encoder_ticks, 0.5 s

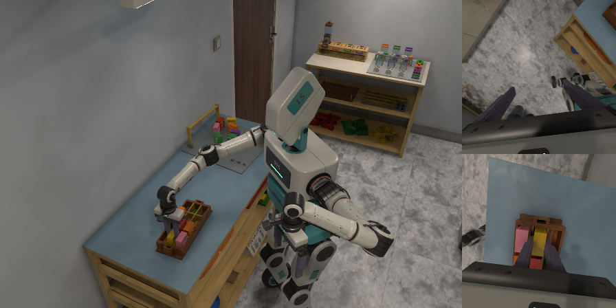R joints 77 12 -77 48 -107 89 -8, 608 -130 81, 0 0 -100, 68 -74 0, 29. L joints 156 75 -123 108 -64 115 -145, 330 399 376, 0 0 -100, 0 -100 0, 128. Torso joints 391. Base. Camera 830 1096 1481, -31 -73 -61, -91 41 -2
2922,2182,1176,2594,836,3062,1959,29,3825,2901,653,3282,1316,3358,393,128,391,0,0,2048

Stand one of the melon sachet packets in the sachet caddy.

2924,2182,1176,2593,836,3062,1959,44,3825,2902,653,3282,1316,3358,393,128,391,0,0,2048
